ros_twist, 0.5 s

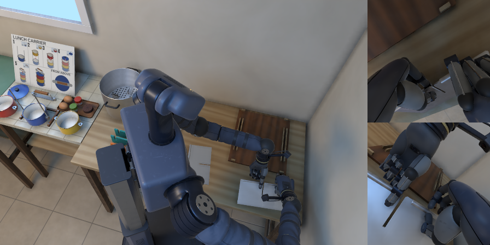R 563 -83 66, 14 26 -96, 46 84 29, 2, tips 17 35 106, 18 60 108, 6 45 63, -10 42 56, -22 41 51. L 492 -57 61, -36 -71 -60, -28 -53 80, 0, tips 15 -39 124, 17 -51 125, 6 -44 64, -10 -41 57, -21 -41 52. Base. Camera -55 -466 1325, 21 56 -80, 94 -33 1

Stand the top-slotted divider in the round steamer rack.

right_twist: {linear: {x: -0.006, y: -0.008, z: 0.028}, angular: {x: 0.00, y: 0.00, z: 0.00}}
right_gripper: {position: 0.011}
right_thumb: {thumb_x: 0.000, thumb_y: -0.007, thumb_z: 0.002}
right_index: {index_x: 0.000, index_y: 0.007, index_z: 0.000}
right_middle: {middle_x: 0.000, middle_y: -0.002, middle_z: 0.020}
right_ring: {ring_x: 0.000, ring_y: -0.002, ring_z: 0.013}
right_little: {little_x: 0.000, little_y: -0.003, little_z: 0.011}
left_twist: {linear: {x: 0.000, y: 0.000, z: 0.000}, angular: {x: 0.00, y: 0.00, z: 0.00}}
left_gripper: {position: 0.000}
left_thumb: {thumb_x: 0.000, thumb_y: 0.000, thumb_z: 0.000}
left_index: {index_x: 0.000, index_y: 0.000, index_z: 0.000}
left_middle: {middle_x: 0.000, middle_y: -0.002, middle_z: -0.003}
left_ring: {ring_x: 0.001, ring_y: -0.005, ring_z: -0.002}
left_little: {little_x: -0.001, little_y: -0.002, little_z: -0.002}
cmd_vel: {linear: {x: 0.000, y: 0.000}, angular: {z: 0.000}}
